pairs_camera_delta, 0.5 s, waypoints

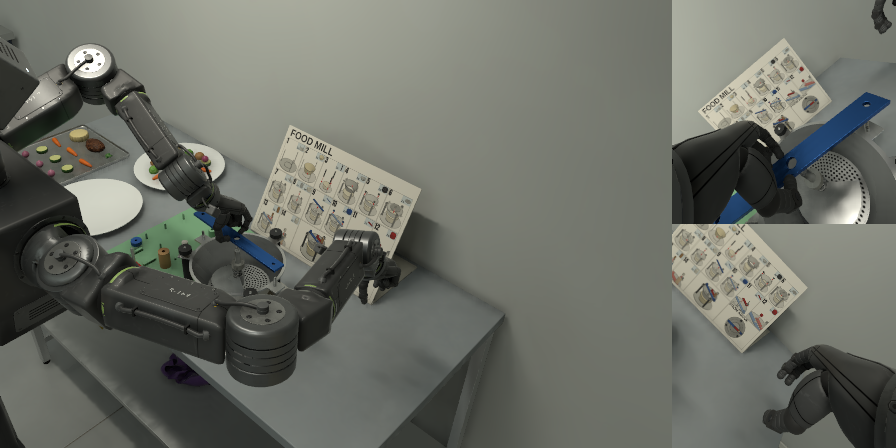R 71 133 1240, -6 79 61, 59 -46 66, 40, tips 13 13 104, 20 65 105, 5 66 105, -8 34 55, -18 33 50. L -216 30 1338, -1 85 53, -68 38 -63, 13, tips 14 -21 92, 14 -57 92, 5 -38 53, -9 -36 47, -18 -35 43. Base. Camera 1063, 5 -80 -60

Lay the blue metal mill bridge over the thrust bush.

R: grip=+1 thumb thumb_x=+0 thumb_y=+0 thumb_z=+0 index index_x=+0 index_y=+0 index_z=+0 middle middle_x=+0 middle_y=+0 middle_z=+0 ring ring_x=+0 ring_y=+0 ring_z=+0 little little_x=+0 little_y=+0 little_z=+0 | L: position x=-2 y=+8 z=+6 rotation rx=-0.6 ry=-0.5 rz=-2.4 grip=-13 thumb thumb_x=+1 thumb_y=-21 thumb_z=-13 index index_x=+4 index_y=+21 index_z=-12 middle middle_x=+0 middle_y=+0 middle_z=+1 ring ring_x=+0 ring_y=+0 ring_z=+0 little little_x=+0 little_y=+0 little_z=+0 | base forward=+0 left=+0 turn_left=+0.0
